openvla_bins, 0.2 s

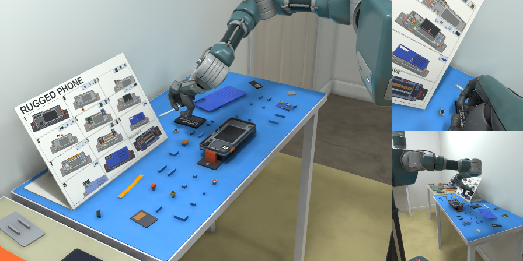R -46 -49 1528, -6 79 61, -60 -52 61, 6, tips 18 32 106, 18 63 108, 6 43 74, -10 40 66, -22 39 59. Base. Camera 799, -3 -86 -50

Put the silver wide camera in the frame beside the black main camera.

121 145 152 129 135 132 17 128 128 128 128 128 128 128 128 128 128 128 128 128 128 128 128 128 128
